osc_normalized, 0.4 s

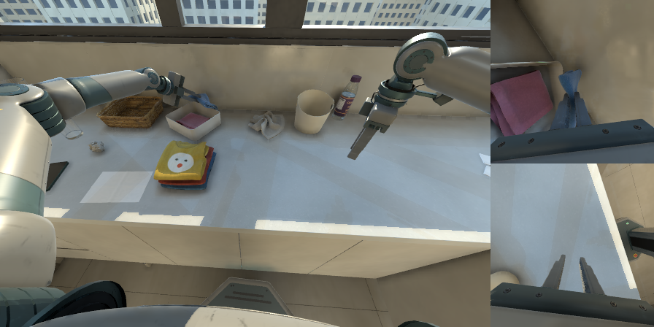R 547 -300 163, 0 0 -100, -87 50 0, 36. L 908 331 128, 70 -39 -60, 53 -29 80, 13. Base. Head 6 48. Camera 135 8 521, 67 7 -74, 10 -99 0

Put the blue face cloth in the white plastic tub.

[0.000, 0.000, 0.000, 0.000, 0.000, 0.000, 0.45, -0.143, 0.074, -0.086, 0.010, 0.030, 0.005, 0.84, 0.000, 0.000, 0.000, 0.000, 0.000]
